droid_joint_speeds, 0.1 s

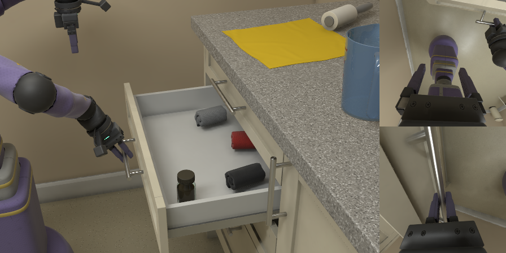R joints 85 46 -118 106 28 -56 2, 418 -171 31, 51 -7 -86, -86 0 -51, 12. L joints 114 31 -84 115 106 -97 85, 324 48 278, 0 0 -100, 0 -100 0, 68. Torso joints 208. Camera 362 -1248 732, 18 85 -50, 97 -23 -3

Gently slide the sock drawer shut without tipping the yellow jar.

[0.00, 0.01, 0.00, 0.01, -0.01, -0.01, 0.01, 1.00, 0.00, 0.00, 0.00, 0.01, 0.00, 0.00, 0.01, 0.00, 0.000]
